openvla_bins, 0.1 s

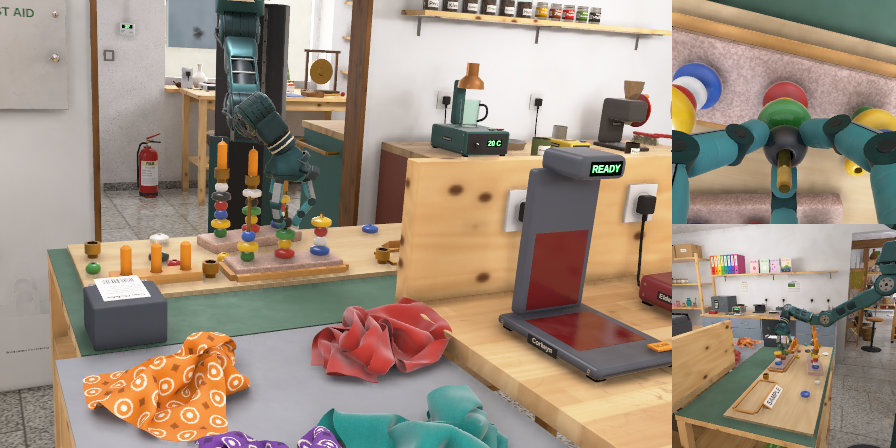R -109 -10 1575, -6 96 26, -99 -2 -16, 24, tips 0 -20 152, 18 10 152, -17 10 152. Base. Camera 525, 6 -96 -26

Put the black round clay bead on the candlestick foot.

128 129 128 128 128 128 16 128 122 131 136 133 133 120 132 133 128 128 128
